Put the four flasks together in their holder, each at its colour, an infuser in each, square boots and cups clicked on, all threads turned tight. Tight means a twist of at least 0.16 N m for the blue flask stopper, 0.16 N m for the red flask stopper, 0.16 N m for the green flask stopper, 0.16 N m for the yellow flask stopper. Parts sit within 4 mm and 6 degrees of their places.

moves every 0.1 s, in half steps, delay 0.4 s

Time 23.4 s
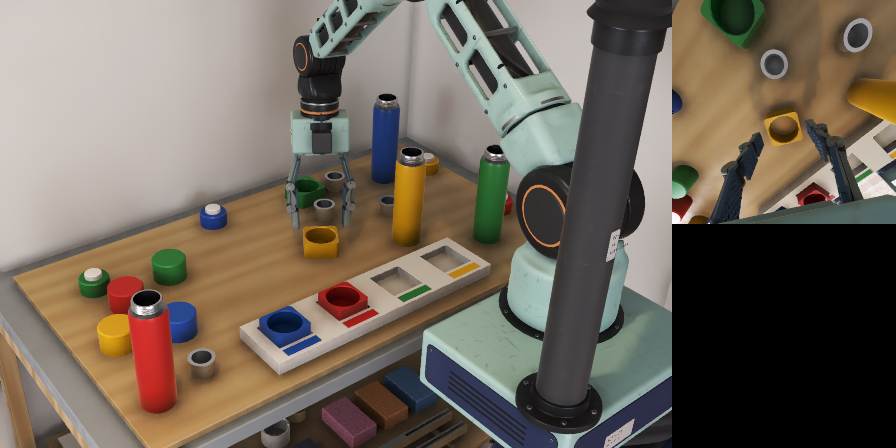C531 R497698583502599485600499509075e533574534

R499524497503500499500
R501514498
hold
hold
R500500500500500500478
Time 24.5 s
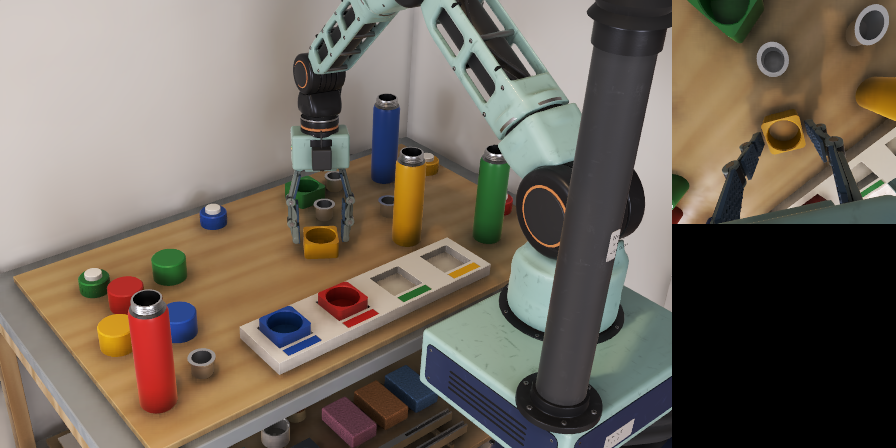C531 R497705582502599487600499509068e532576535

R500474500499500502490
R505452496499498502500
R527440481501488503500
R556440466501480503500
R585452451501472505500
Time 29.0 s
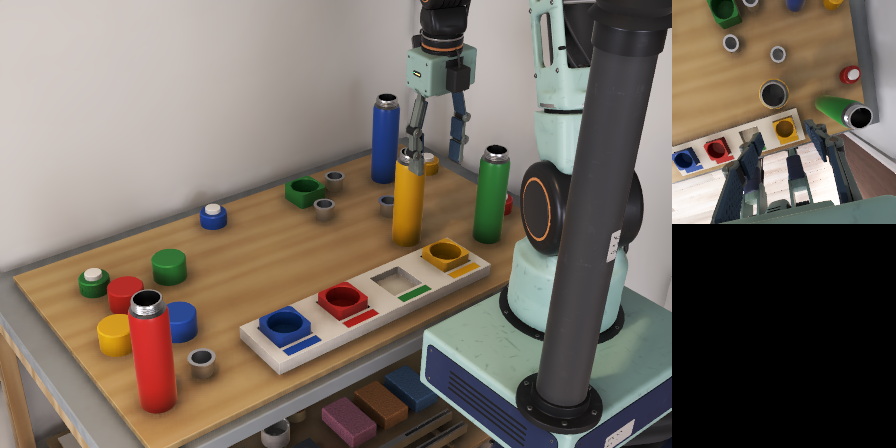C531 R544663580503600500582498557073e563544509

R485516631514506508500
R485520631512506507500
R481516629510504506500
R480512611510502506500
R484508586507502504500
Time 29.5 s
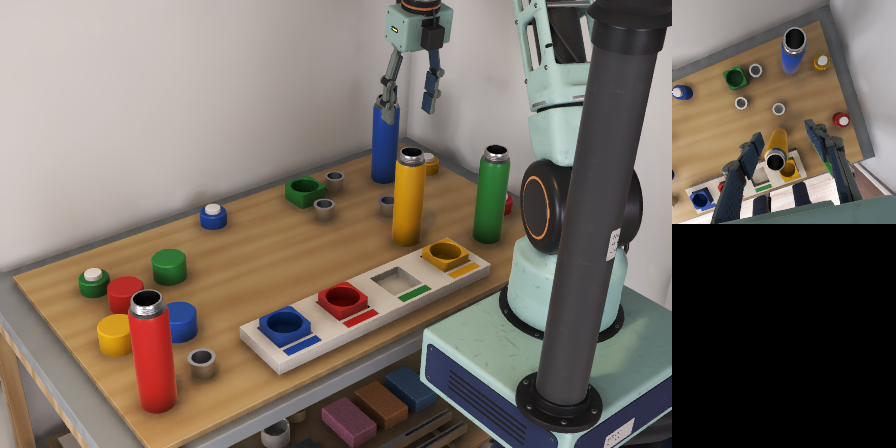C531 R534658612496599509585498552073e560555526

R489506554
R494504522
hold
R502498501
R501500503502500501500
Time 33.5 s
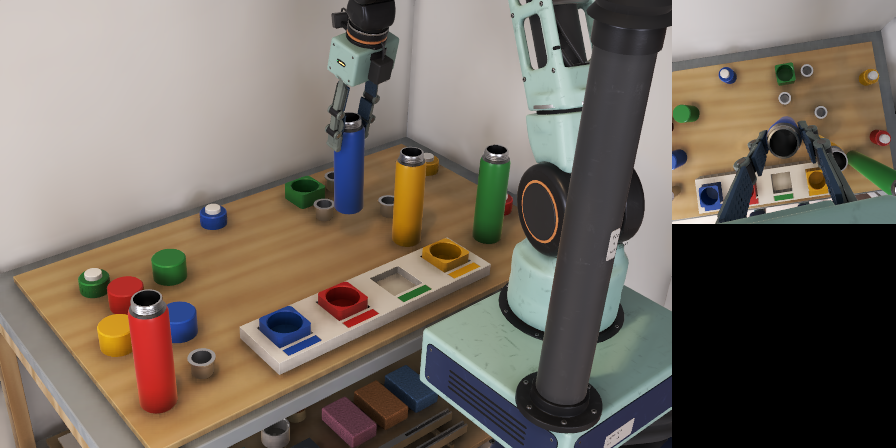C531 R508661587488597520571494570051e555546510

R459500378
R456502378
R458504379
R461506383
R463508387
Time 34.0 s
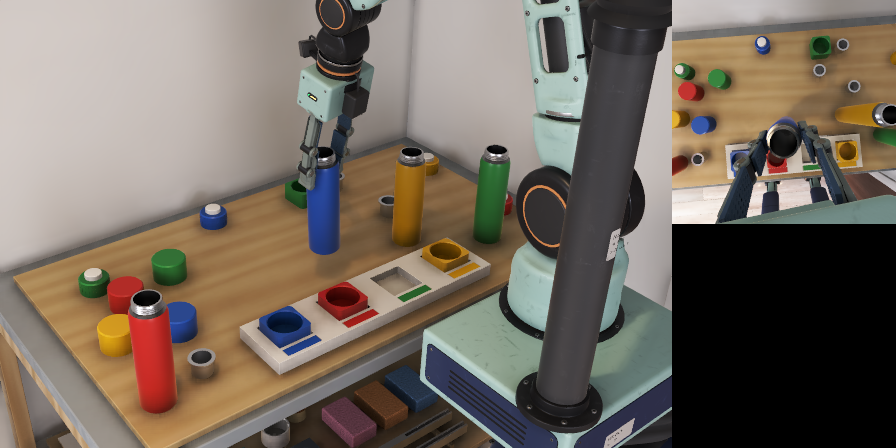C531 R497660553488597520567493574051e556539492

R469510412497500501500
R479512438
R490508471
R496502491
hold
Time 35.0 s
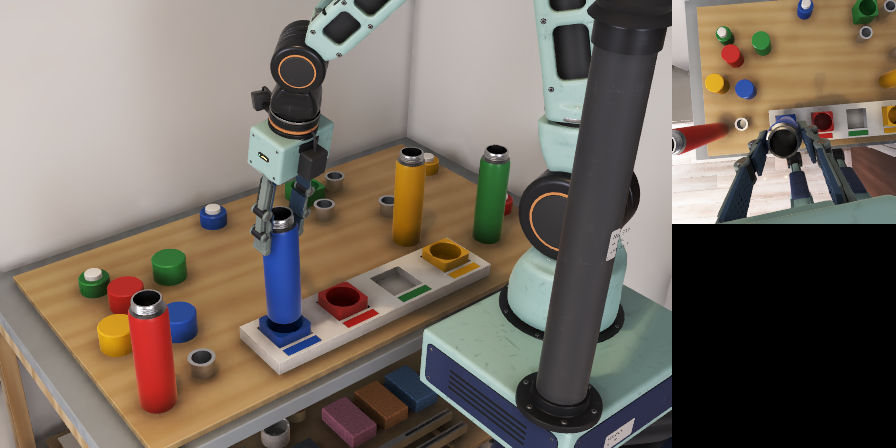C531 R483663515488597519567494574051e555537480

R504518505496500502500
R508524510494500506500
R508528510494500506500
R506526506495500504500
R502514501
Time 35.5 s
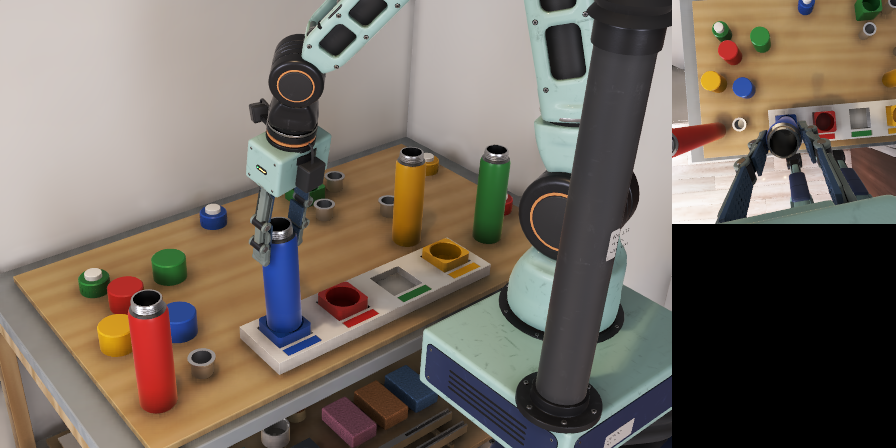C531 R483667514489598519567493574051e552537482

hold
hold
hold
R499520502
R499532502
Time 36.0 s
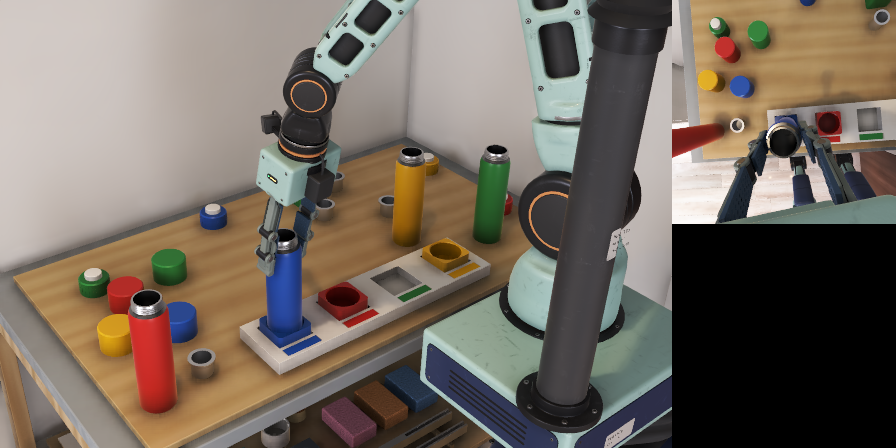C531 R484673516485598515567499574051e551538485

R503520499
R501502498
R501496498
hold
hold
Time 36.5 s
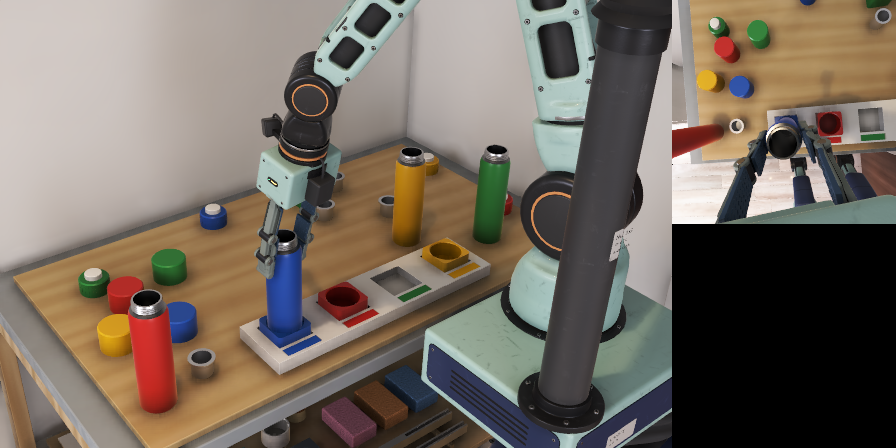C531 R484674516484598515567499574051e549539486

hold
R500502500
R500506500
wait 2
R500492500
R502484501
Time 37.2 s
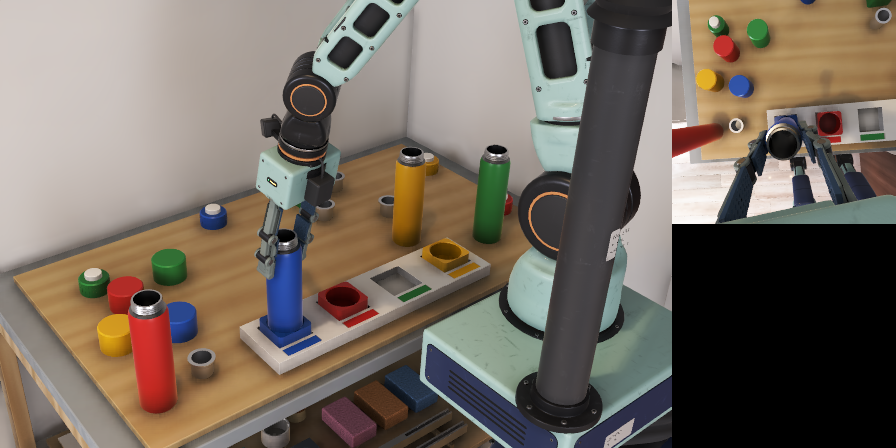C531 R484674516485598515567499574051e550539485

R502484501
hold
R500498500
R500500500501500498500
hold
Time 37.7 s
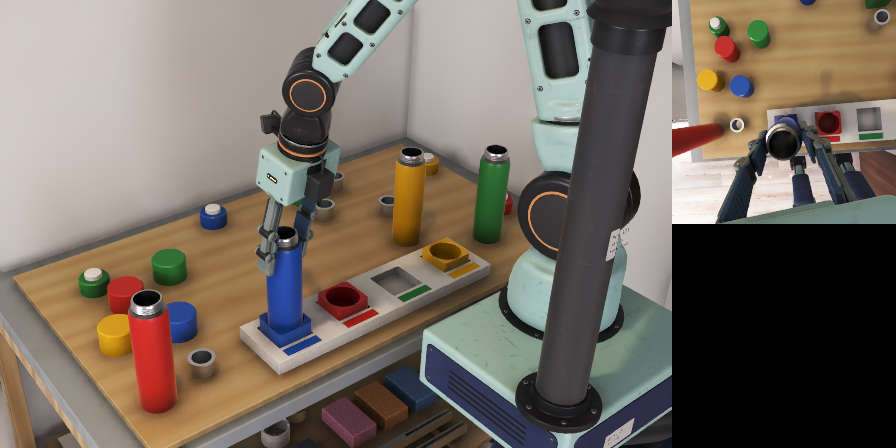C531 R485672516485598515567499574051e551538485

hold
R500508500
R500518500
R500514500
hold
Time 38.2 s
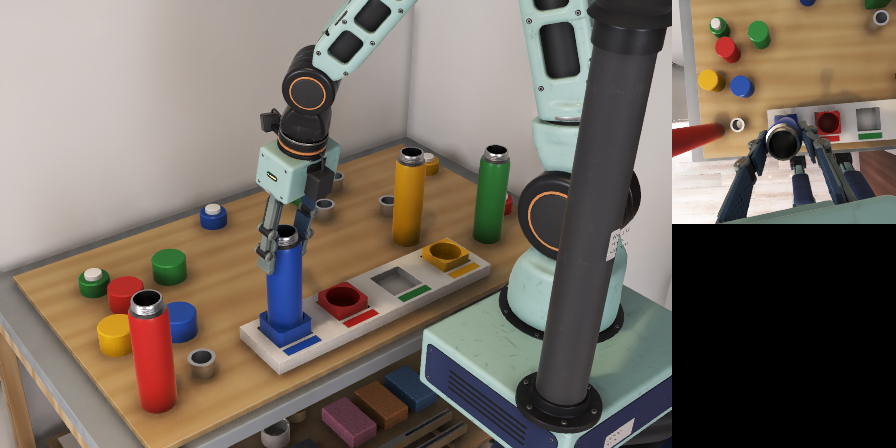C531 R485672516485598515567499574051e551538484

hold
R501504498500500500514
hold
hold
hold
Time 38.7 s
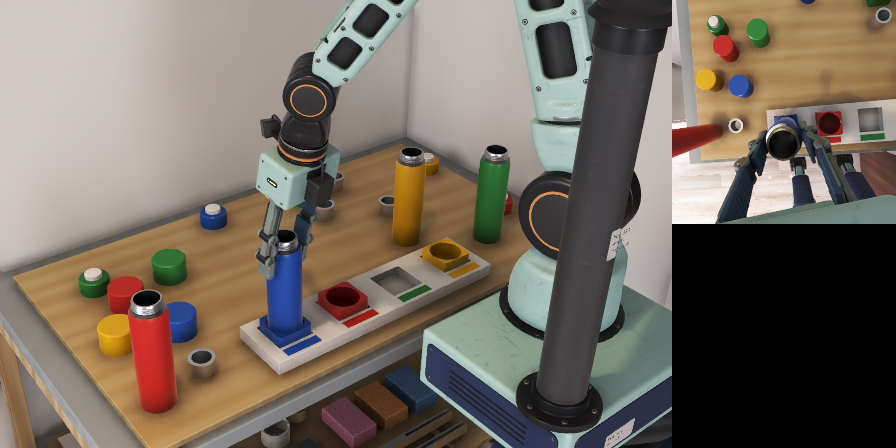C531 R484674516485598515567499574051e550539485

hold
hold
R503488499
R505466496
R509438496
R511414502
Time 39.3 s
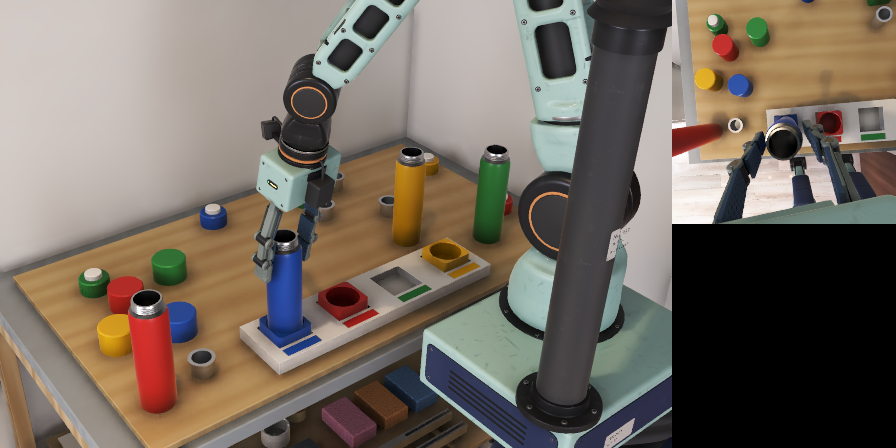C531 R485675516485598515567499574065e549539485

R506414517
R496438542
R486474571
R477508593
R479530609
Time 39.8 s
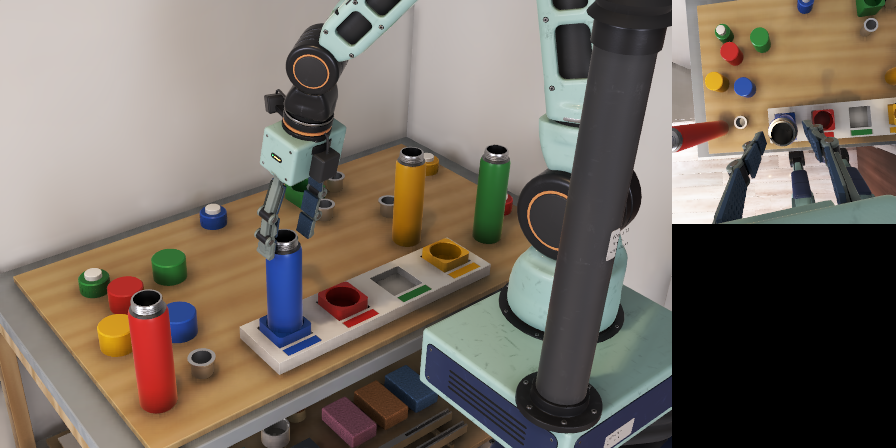C531 R486662516485598515567499574065e559536478

R485540610500502500500
R497546610500510500500
R510552608500522500500
R520554607500534500500e468536572
R526552604498540499500e470538569
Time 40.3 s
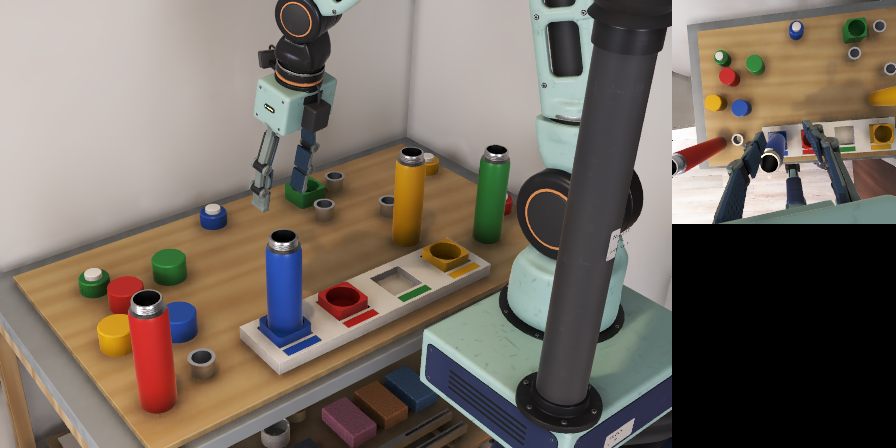C531 R483657536485598514567499574065e555538486

R529550606498544499500
R528548608500546500500
R527546610500550500500
R527542610500550500500
R526540611503550499500
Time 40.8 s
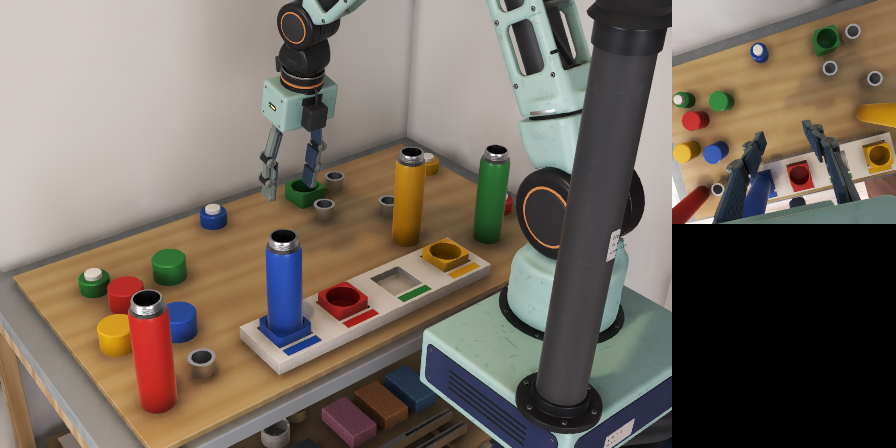C531 R486671565490598515582500557065e544547507

R526538611503550499500
R525536613503550499500
R525536610504546500500
R523536609506542501500
R523538609506538501500
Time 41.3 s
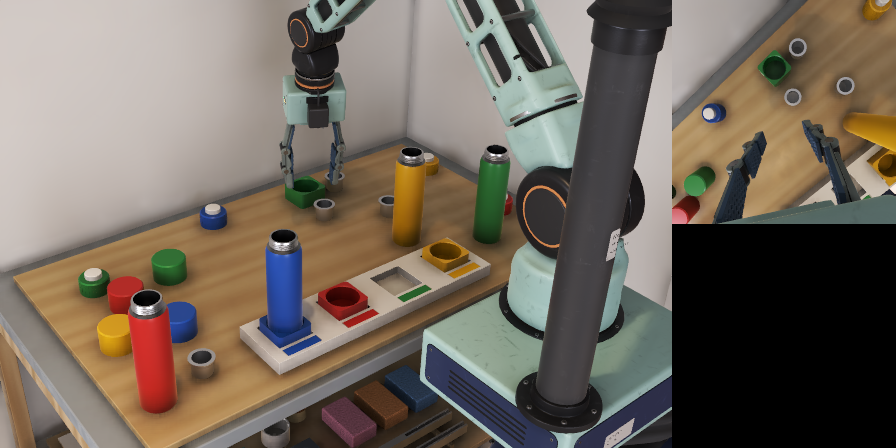C531 R494683595499599516599499514065e535562524

R521536594504530500500
R514530567504520500500
R509520540504512500500
R501508517
hold
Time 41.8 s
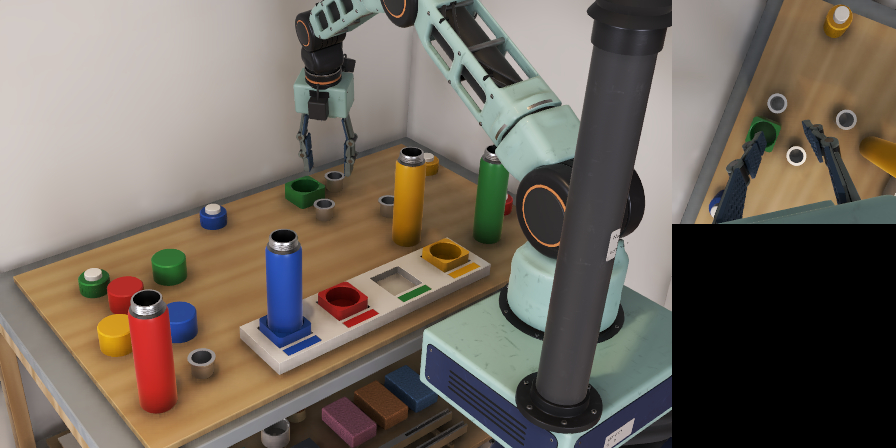C531 R501694626507598518596499472065e530586541

hold
hold
R502510501500500500491
R501520503
R501524505
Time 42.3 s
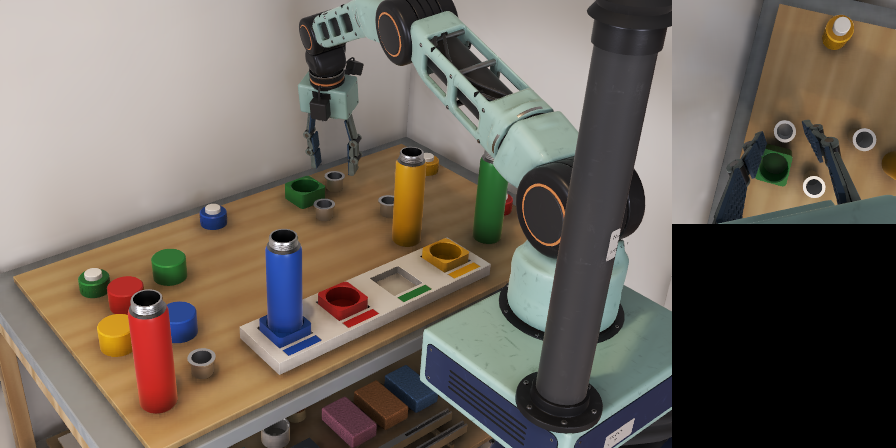C531 R503698635509598518593499462065e530599546

R501518503
R502512501
hold
hold
hold
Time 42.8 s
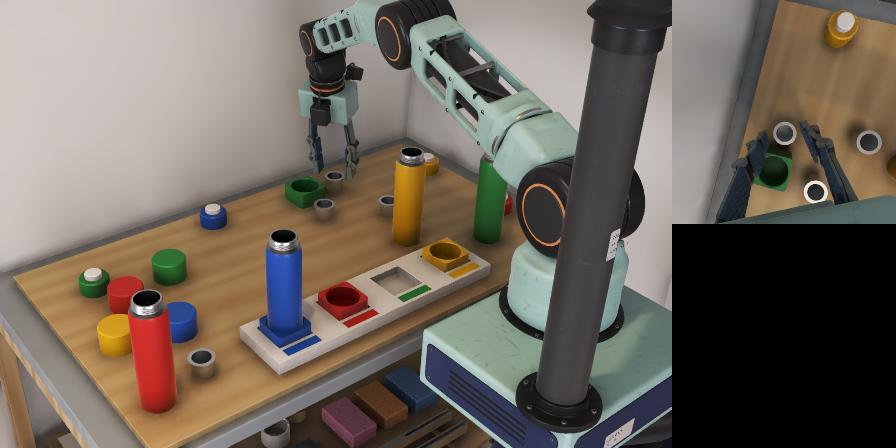C531 R503702636509598519593499462056e530601547

R500498500501500498479
hold
hold
hold
hold
hold
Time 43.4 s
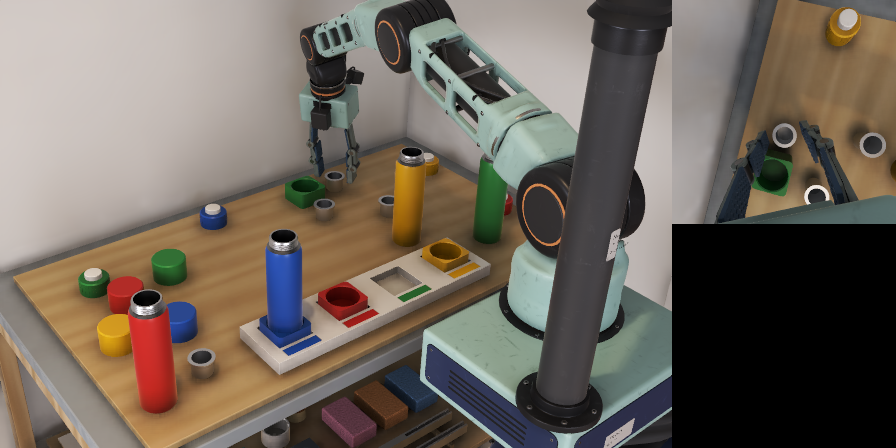C531 R503703636509598519593499462054e530602547

R500490500500500500494
R500472500
R503466502500498500500
R509476505499494502500
R516494505499492502500
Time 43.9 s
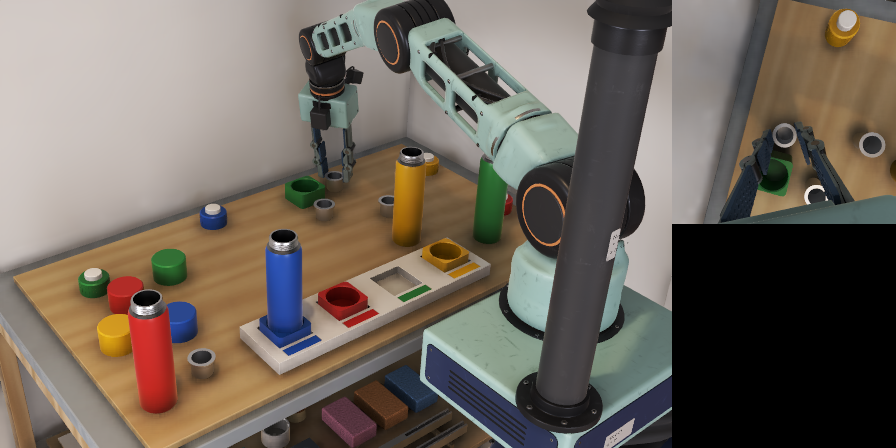C531 R503703636509598519593499462039e529602547

R525512501
R520516498
R510508499
hold
R500500500
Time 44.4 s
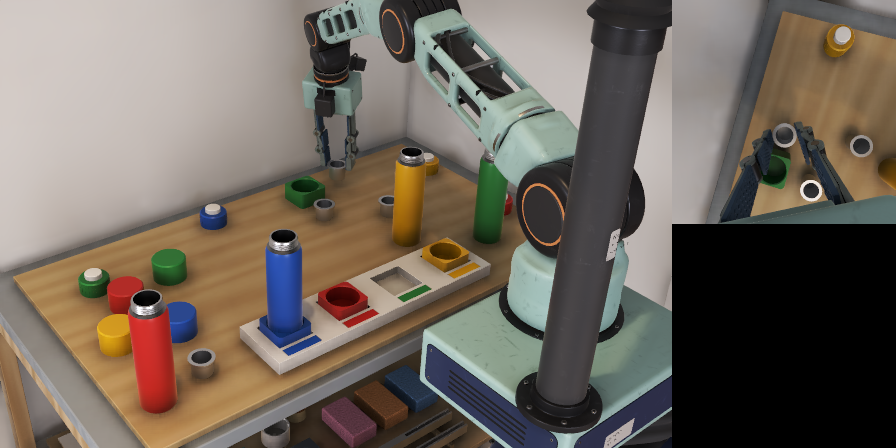C531 R505697637508598519594499465039e532598547

hold
R500506500
R500516500501500498500
R500522500
R500518500
hold
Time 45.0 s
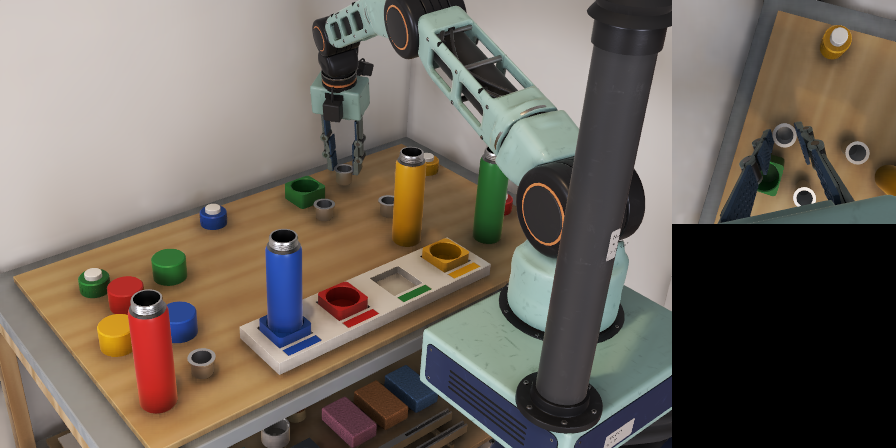C531 R508699637508598519594499466039e533597547

R500502500
hold
hold
R500504500500500500536
hold
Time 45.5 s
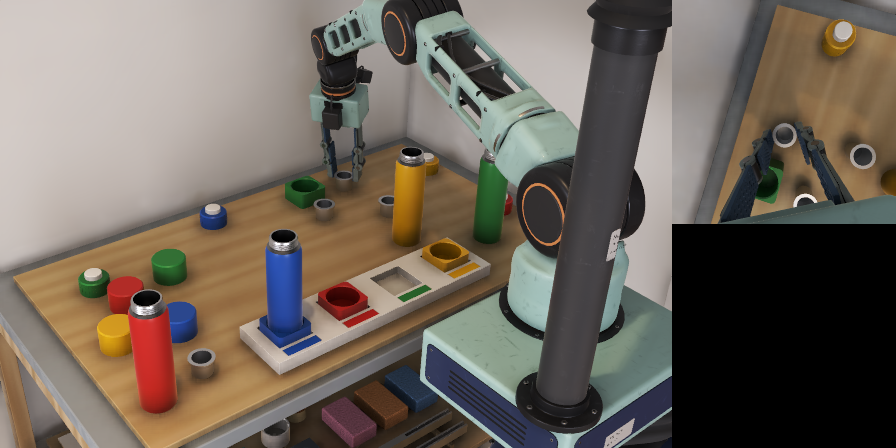C531 R508703637508598520594499466039e532599547

R500502500
hold
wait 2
R499490497
R499470495500498500500
R490454489497482498500
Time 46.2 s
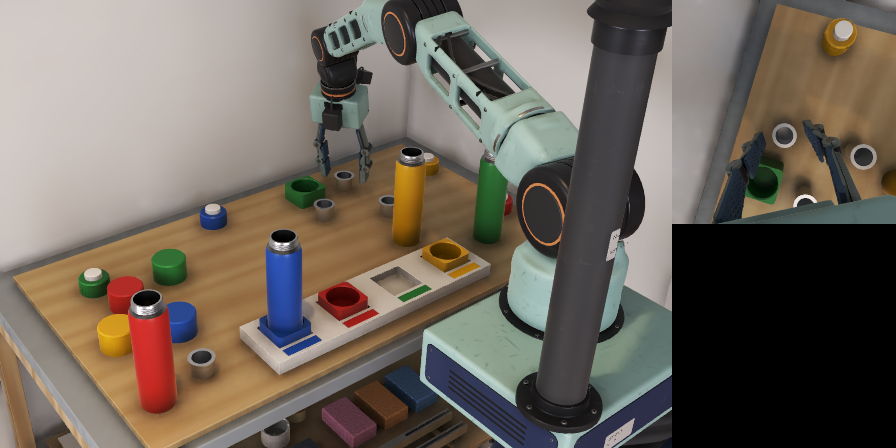C531 R508703637508598520594499466074e532599547

R478452482492456498500
R466470475489436498500
R455494473488422497500
R451512473489418498500
R446516473490420501500
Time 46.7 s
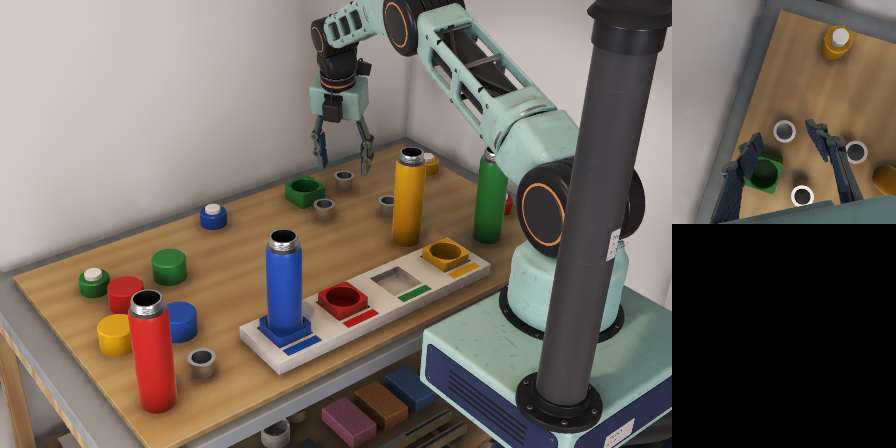C531 R507698635508598519596498471075e532595546

R454516475495430501500
R465518481496448502500
R478516487498468503500
R491508495499488502500
hold
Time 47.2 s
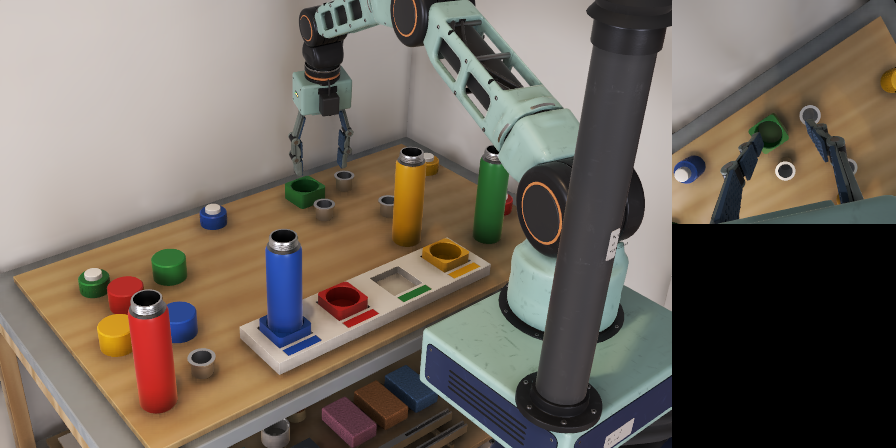C531 R495696628498599511591497541075e535595547

hold
hold
R499516502
R499530502500502500500
R497532501
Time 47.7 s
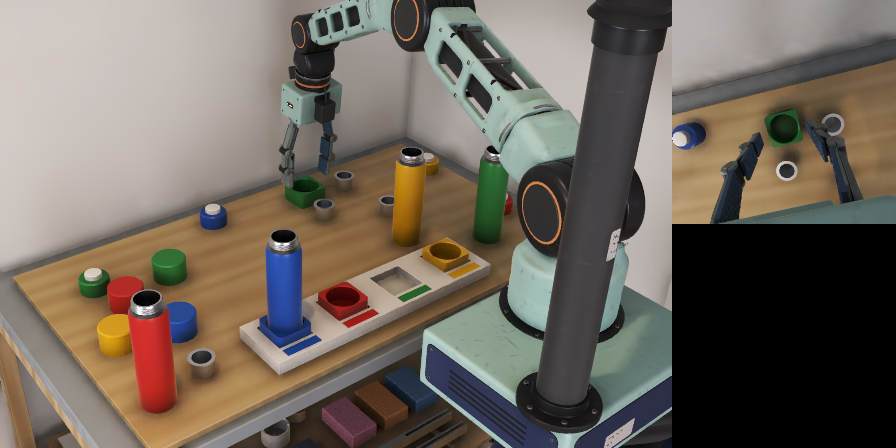C531 R490699625494600508577499563075e535597548

R497524501
R499512502
hold
hold
R500500500
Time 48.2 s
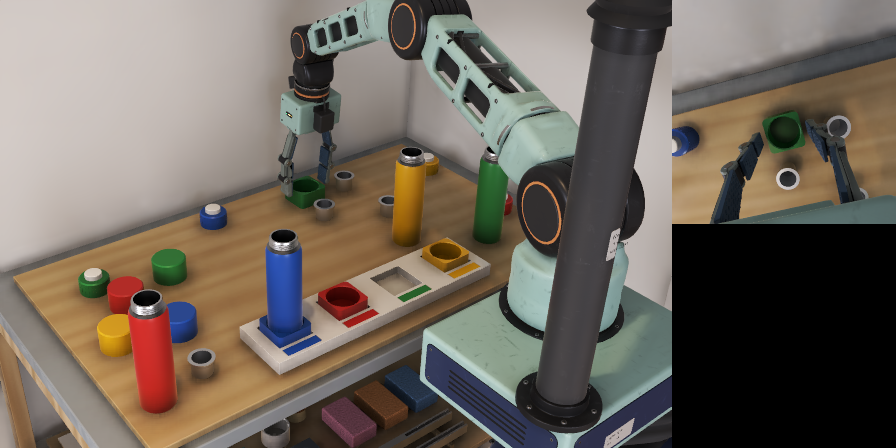C531 R489704625494600508578500563075e535600549

R500500500500500500478
hold
hold
hold
hold
hold
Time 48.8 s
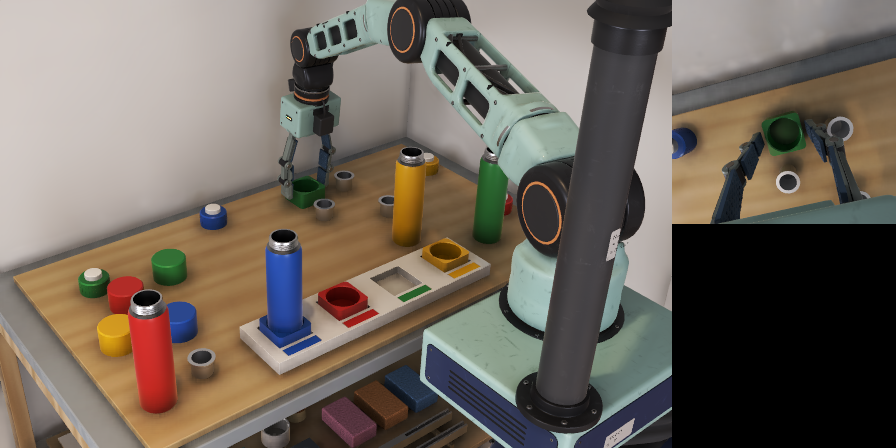C531 R489705626494600508578500562068e534601549

R500498500
R500478500500498500490
R501452498498496499500
R507428485497484501500
R514418469497468501500
R532428440497458501500
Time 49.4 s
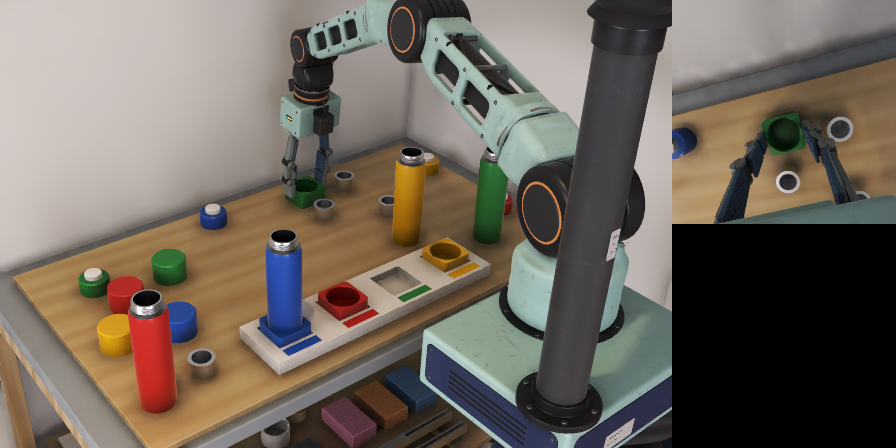C531 R489705626494600508578500562059e534601549

R542452415495452501500
R550478402495444501500
R552496394492438502500e568432473
R552506394492436502500e567448477
R551510395493436503500
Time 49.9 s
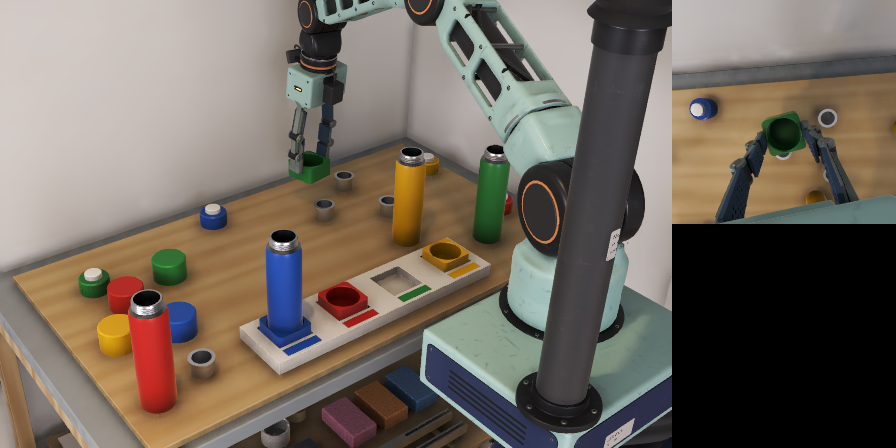C531 R493687619492600505563501578059e541584545

R550516393492434505500
R549520394492436505500
R553524396492438505500
R555524397494442506500
R557524401495446504500
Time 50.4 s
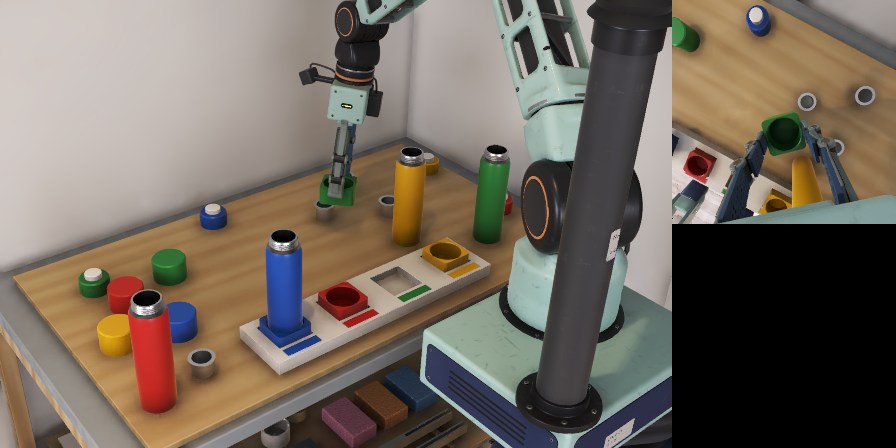C531 R506685591489599495510506599058e558564536

R556522407495454504500
R547516426495466504500
R533510450496478502500
R515506474
R504504493
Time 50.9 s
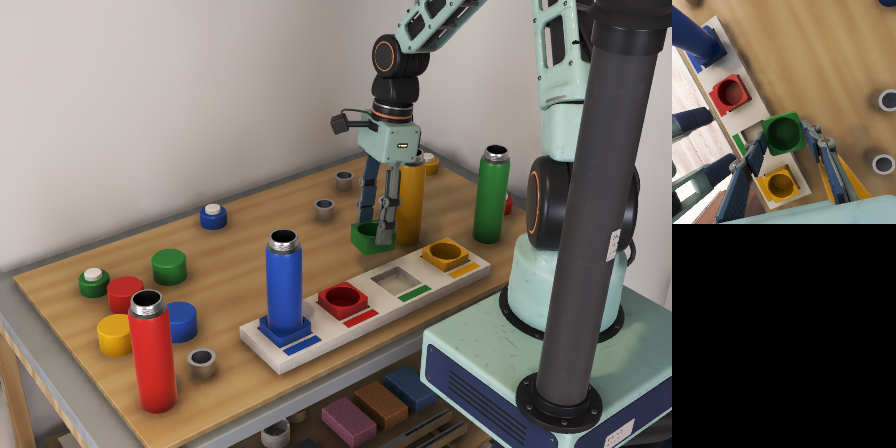C531 R521691562489598485454509589058e571557530

R500500500500500500500
hold
R500502500
R501516503
R500526504
